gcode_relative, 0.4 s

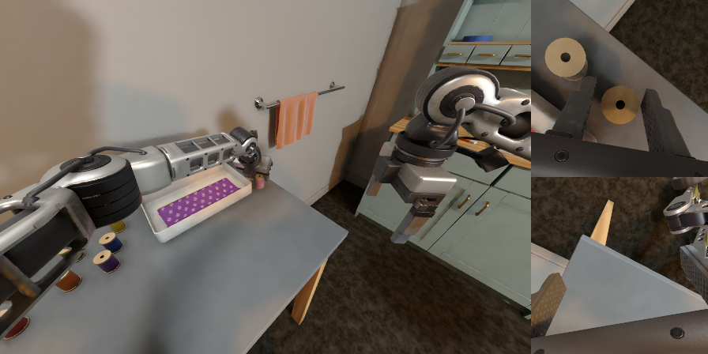R 330 -275 162, 0 0 -100, -97 23 0, 108. L 638 -61 42, 44 -25 -87, -49 -87 0, 44. Base. Camera 126 -12 422, 79 -11 -60, -14 -99 0

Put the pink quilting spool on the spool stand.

T2 G91 G1 X0.1 Y-0.1 Z-9.5 A0.5 B-0.1 C0.0 S43.7
